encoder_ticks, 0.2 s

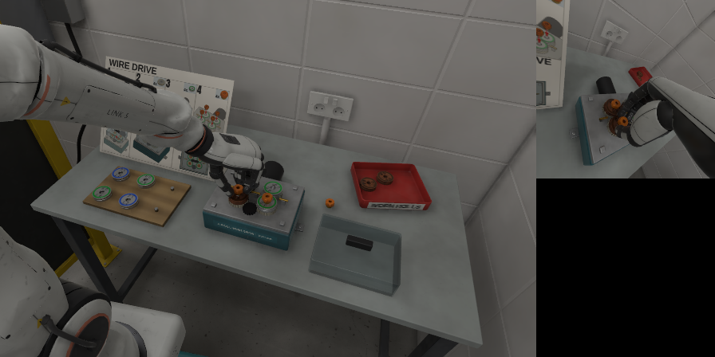R joints 7 -9 138 -66 38 78, 491 -142 125, 2 -4 -100, 63 -78 5, 17, tips 22 45 177, 34 84 178, 9 85 178, -14 60 80, -31 59 72. Torso joints 483. Base. Camera -69 -294 699, 72 10 -68, 18 -98 4
2129,1950,3619,1299,2484,2932,17,22,45,177,34,84,178,9,85,178,-14,60,80,-31,59,72,483,0,0,2048

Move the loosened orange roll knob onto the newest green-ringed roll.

2197,1912,3652,1423,2316,2732,3,22,60,173,32,77,176,9,78,175,-14,61,80,-30,59,73,483,0,0,2048
